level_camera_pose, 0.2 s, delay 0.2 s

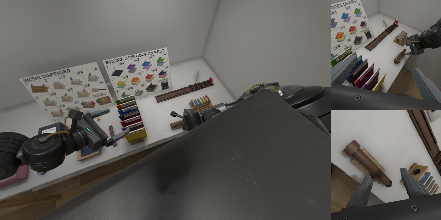R 117 706 345, -2 87 50, 12 -50 86, 56. L -187 447 204, 55 53 65, 74 6 -67, 110. Base. Camera 1606, 0 87 49, 100 0 0
R529676336498587550512450586056 L453612301555553565574506433110 B500500500

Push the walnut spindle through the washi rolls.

R516679328499588548482452586056
